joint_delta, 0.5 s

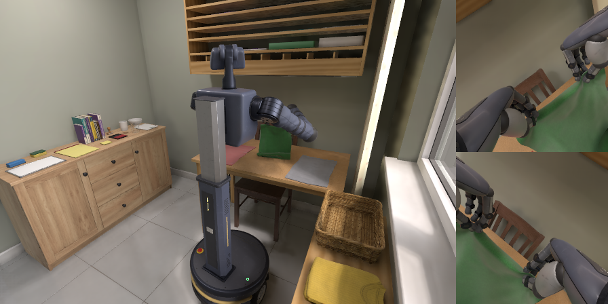R joints 54 23 -50 84 36 -58 30, 684 -65 284, 19 18 -97, 93 30 23, 1, tips 16 30 124, 22 45 124, 4 47 125, -12 47 120, -28 49 109. L joints 69 34 -77 96 30 -61 67, 651 82 290, 23 -13 -96, -97 8 -24, 0, tips 14 -49 121, 22 -56 125, 4 -62 125, -13 -62 121, -27 -58 109. Torso joints 763. Base. Camera -924 -710 788, 74 55 -39, 59 -81 -3

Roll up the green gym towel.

R570487517492528453489499t501517495i498492496m500495497r500500500l500500500 L570496524493563466458500t502493497i499507497m500502499r500500501l500500500 B500500500
